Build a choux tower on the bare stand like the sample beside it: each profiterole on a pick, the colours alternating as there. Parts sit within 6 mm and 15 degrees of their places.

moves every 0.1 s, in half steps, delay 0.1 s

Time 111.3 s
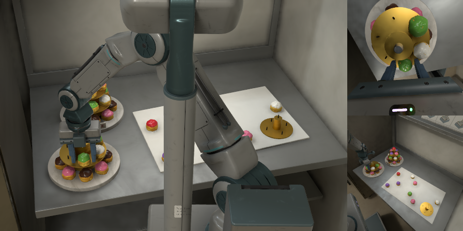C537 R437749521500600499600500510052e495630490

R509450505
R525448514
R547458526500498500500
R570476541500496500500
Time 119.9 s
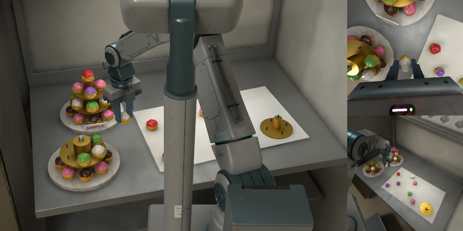C537 R458740558500600499575501567031e512633507

R404484463500494500500
R406484465500494500500
R410484466500494500500
R427488471500496500500
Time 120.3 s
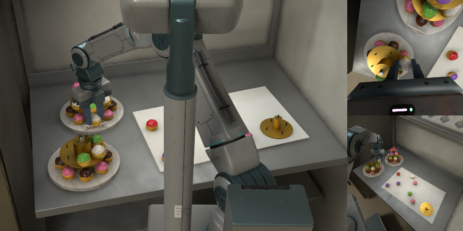C537 R437736550500600499571501570031e501637505

R450490481500496502500
R475494490
hold
R500500500
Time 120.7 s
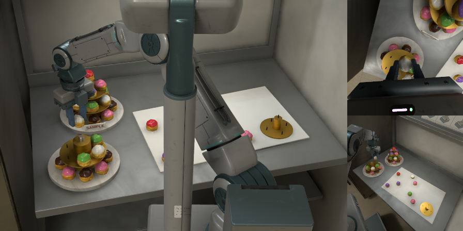C537 R430735547500600499570501571031e497639504

hold
R502504500
R504520498
R506536495
R506544495
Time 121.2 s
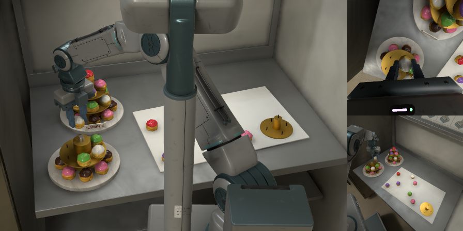C537 R431738547499600499570501571031e497640504

R506544495
R502538496
R500528498
R500520500
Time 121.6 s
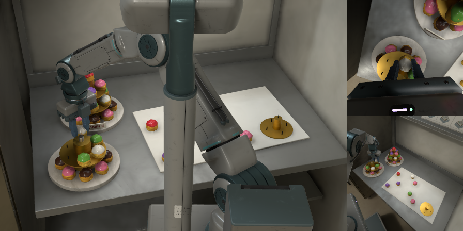C537 R431747546499600499570501571031e495643506

R500516500
R500510500
R500506500
hold
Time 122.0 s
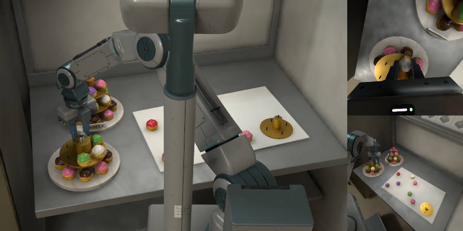C537 R431750546499600499570501571031e494644507

hold
R502502500500500498515
hold
R500500500
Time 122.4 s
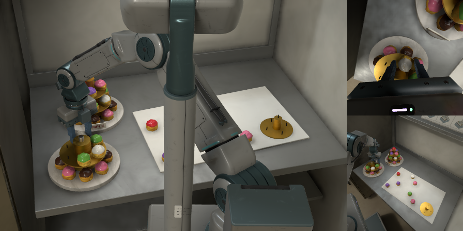C537 R431750546500600499570501571046e494644506

hold
R500484500500500502506
R500456500
R510436501
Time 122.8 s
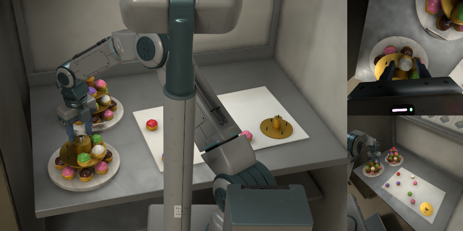C537 R431746546499600499570501571052e495642506

R522434504
R547452512500498498500
R576478519500496498500
R597500523500496500500
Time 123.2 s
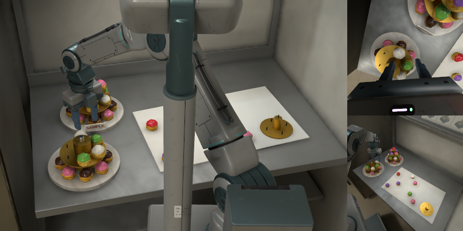C537 R441736548500600499569500572052e503634503

R605512524500496500500
R607516524500494500500
R607518524500494500500
R607518524500496500500
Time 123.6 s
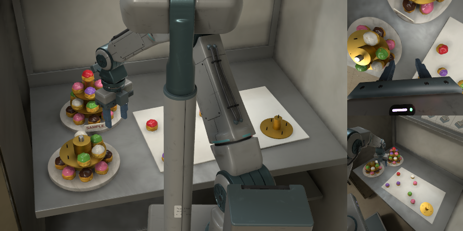C537 R464739553500600500566501575052e516628504

R605518524500496500500
R605518524500494500500e557492511
R607518524e557494513
R607518524500496498500e555496509
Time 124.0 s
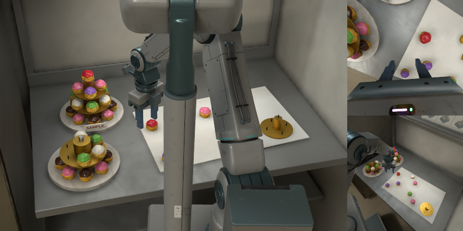C537 R491743559499600500563501577052e529626506

R605516524500494498500
R605516524500494500500
R607518526500496500500
R607518524500496500500
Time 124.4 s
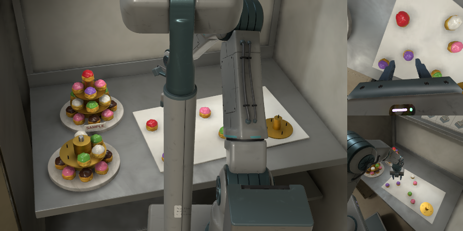C537 R511747564499600500560501580052e541627507

R605518524500496500500
R605518524500496500500
R603516524500496500500
R590514521
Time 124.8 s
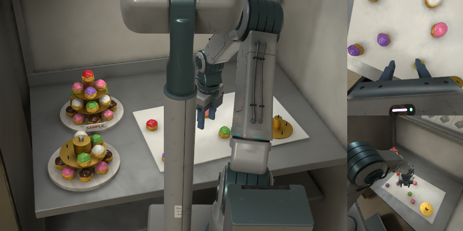C537 R534750569499600500558501582052e553629509

R568514516500498498500
R541510508
R517504504
hold
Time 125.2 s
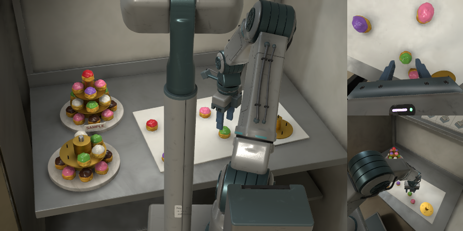C537 R544753571500600500557501582052e558631511

hold
R500500498
R500510498
R500528500
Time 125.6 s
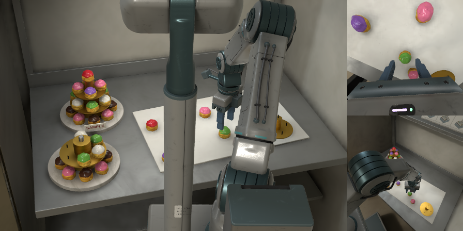C537 R544754571500600500557501582052e558631511

R500540500
R500538502
R500530500
R500520500
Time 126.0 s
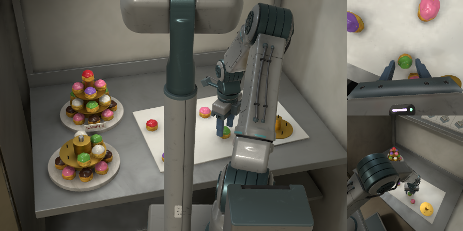C537 R544761571500600499557501582052e557636515

R500512498
R500504500
R500502500
R500500500500500500493
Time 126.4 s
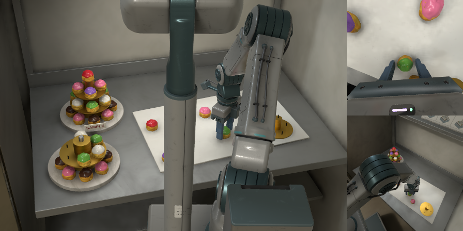C537 R544763571500600499557501582052e557637516

hold
R500500500500500502493
R500500500
R500500500500500500493
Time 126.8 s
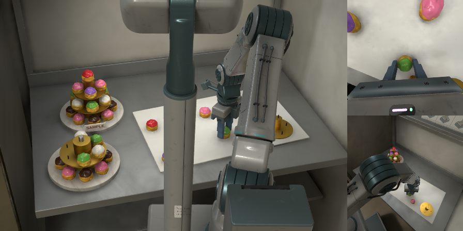C537 R544763571499600499557501582039e558637516

hold
hold
R500500500500500500493
hold
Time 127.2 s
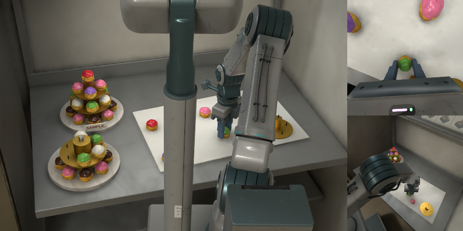C537 R544763571499600499557501582034e558637516

hold
hold
R475488494500496500495
R448476485500494500500
R423464477502492500500
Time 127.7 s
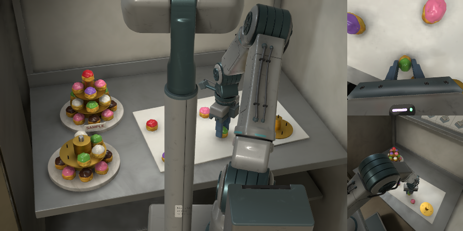C537 R538760570499600500555501583032e555634515

R409460473500490500500
R403458473500488500500
R401462471500488500500
R399466472500488500500
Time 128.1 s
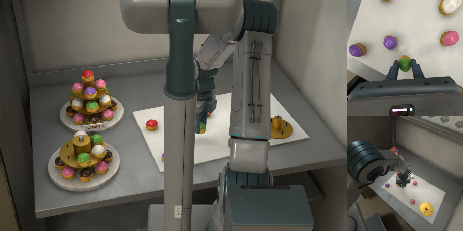C537 R515751563500600500547500588032e544628509

R397472472498488500500
R397474472498486500500
R399476472500486500500
R399476470500486500500
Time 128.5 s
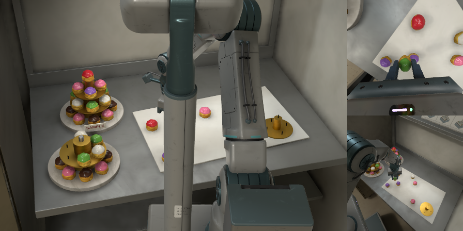C537 R495746558500600500539500592032e534626507

R397474470500486500500
R397474472500486502500
R397476472500486502500
R399476472500486500500
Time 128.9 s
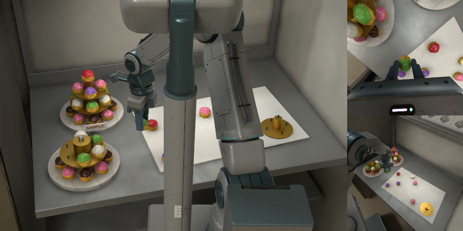C537 R470740551500600500528500596032e524627505

R397476472500486500500
R397474472500488500500
R399474472500488500500
R397478472500488502500
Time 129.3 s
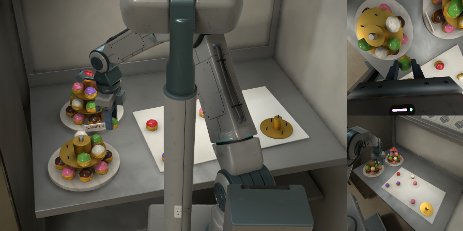C537 R450735545500600499519501598032e513630504

R397482472500488502500
R399492472500488500500
R403502471500490500500
R421510477500492500500
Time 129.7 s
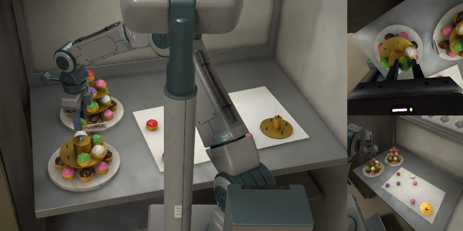C537 R428733539500600499511501599032e499637504

R446514485500494502500
R473508493
hold
R500500500
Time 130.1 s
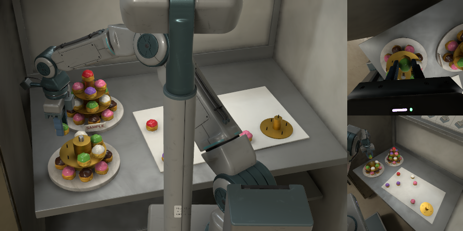C537 R420735537500600499508501600032e494641504

hold
hold
hold
R506518499
R508538499
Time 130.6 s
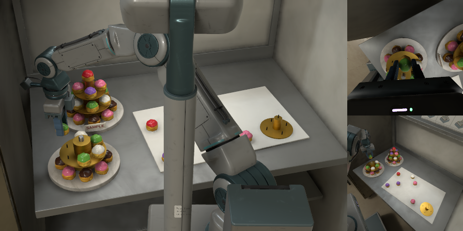C537 R421738537500600499508501600032e494642504

R508546499
R506544499
R502536500
R502528500
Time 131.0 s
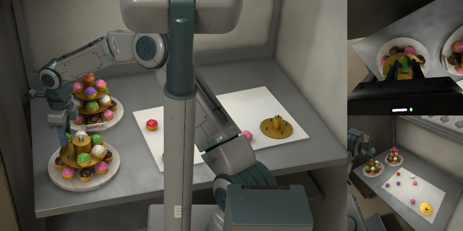C537 R422746537499600499508501600032e493645506

R502520500
R502514500
R500510500
R500506500e501506506
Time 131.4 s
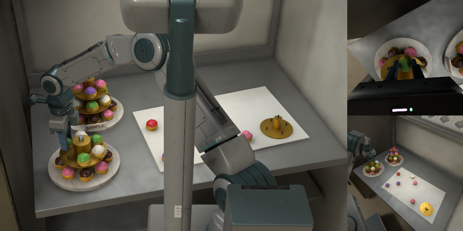C537 R422750537500600499508501600032e492646507

R500502500e503504506
hold
R500502500
hold
R500502500500500500515
hold
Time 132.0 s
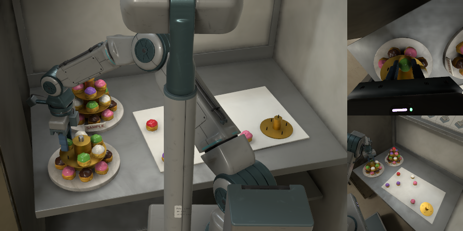C537 R422750537499600499508501600032e493647508

hold
hold
R500494500500500500505
R502472502
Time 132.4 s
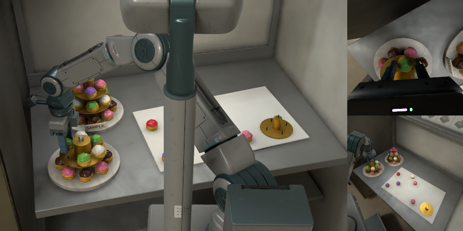C537 R422750537500600499508501600052e493647508

R506446503
R522430516
R539432530
R550452539
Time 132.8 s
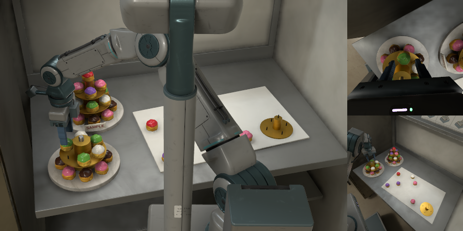C537 R426736541499600499508501600052e498640506

R554474543
R563496550
R576510559
R583518564
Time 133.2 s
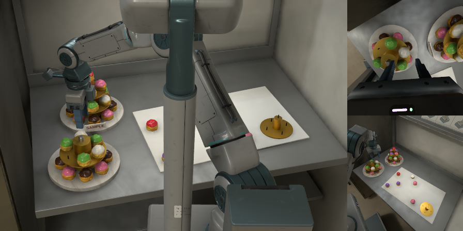C537 R440734552499600499508501600052e508637509

R583522566
R583524564
R585522564
R585520566
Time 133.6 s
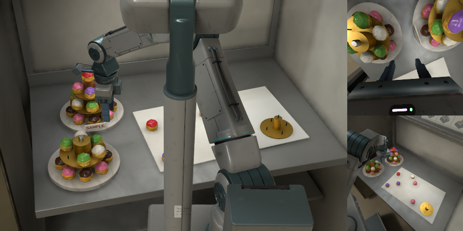C537 R456739564499600499508501600052e517638515

R583522566
R581522565
R583522564
R583522566
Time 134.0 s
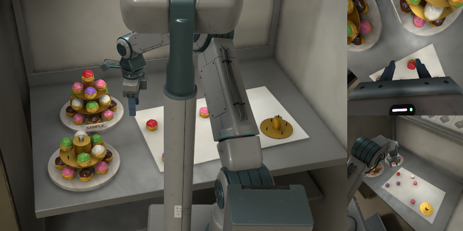C537 R474743578499600499508501600052e526643521

R583522566
R583522566
R583520564
R582522562
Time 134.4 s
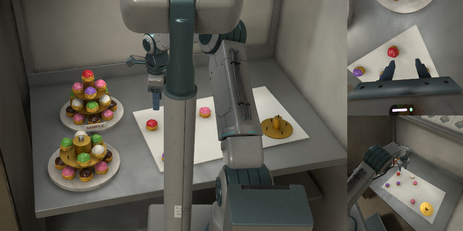C537 R493748593499600499508501600052e535650527

R576520561
R561516548
R543512534
R522506518
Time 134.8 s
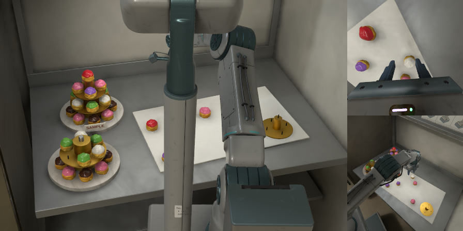C537 R508752604499600499508501600052e541657531

R507502505
hold
hold
hold
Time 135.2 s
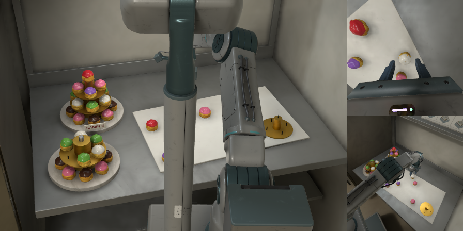C537 R510753606499600499508501600052e541658532

R500518500
R500536500
R500542500e505522510
R500536498
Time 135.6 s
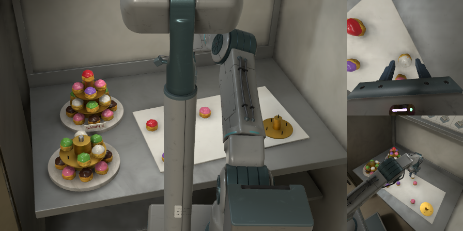C537 R510760605499600499508501600052e541661533

R502526500
R500516500
R498508500
hold
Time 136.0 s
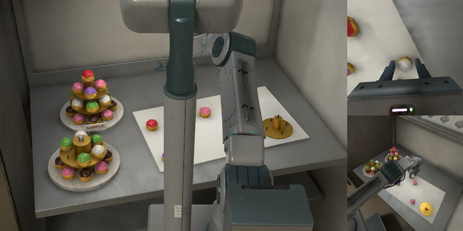C537 R510763605499600499508501600052e541663534

R500500500
R500500500500500500493
hold
R500500500500500500493
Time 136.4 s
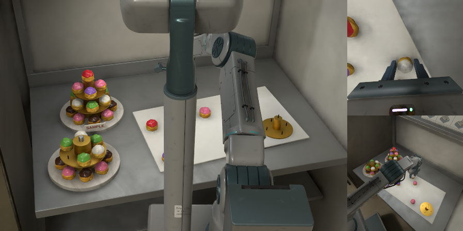C537 R510763606499600499508501600045e541663534

hold
R502500500500500500493
hold
hold
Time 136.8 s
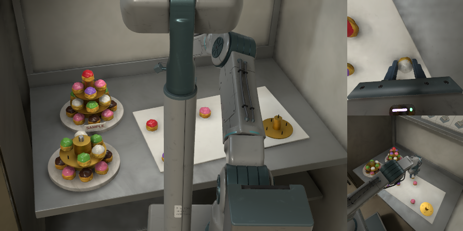C537 R510763606499600499508501600035e541663534

R500500500500500500493
hold
hold
hold
R482490484500498500500
